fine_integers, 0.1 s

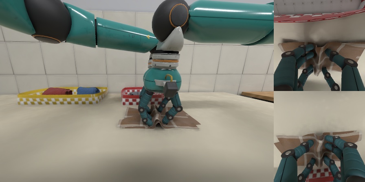R 425 -77 798, 15 2 -99, 7 100 3, 28, tips 0 -24 145, 12 22 146, -12 21 147. L 507 -85 798, -14 5 -99, -7 -100 -4, 29, tips 0 23 145, 12 -23 146, -12 -22 146. Base. Head -3 12. Camera 184 -5 933, 98 -5 -21, -5 -100 0
42517,-7660,79791,1058,29903,407,2840,0,-2357,14521,1152,2246,14602,-1151,2142,14651,50698,-8497,79770,-30893,1027,2143,2872,0,2344,14493,1151,-2270,14605,-1152,-2206,14640,0,0,0,-505,2103

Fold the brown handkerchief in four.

42516,-7773,79461,1067,29920,390,3751,0,-2886,14624,1152,3071,14708,-1151,2463,14650,50695,-8498,79454,-30875,1028,2179,3938,0,3107,14597,1151,-2919,14709,-1152,-2529,14641,10,10,0,-505,2105
